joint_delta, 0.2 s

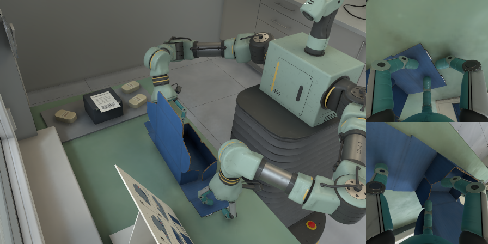R joints 69 51 -56 108 -114 101 119, 481 -175 58, 6 50 -86, 9 86 51, 98, tips 0 -90 143, 32 22 140, -34 24 141. L joints 83 40 -80 100 -125 109 110, 503 173 3, -1 -14 -99, 9 99 -14, 38, tips 0 27 132, 23 -14 133, -23 -13 133. Torso joints 180. Base. Camera 955 639 839, -43 -65 -63, -85 52 4

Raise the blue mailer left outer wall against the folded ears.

R470503507493513477490504t500494496i503498501m500496500 L498487500497497500510499t500500500i500500500m500499500
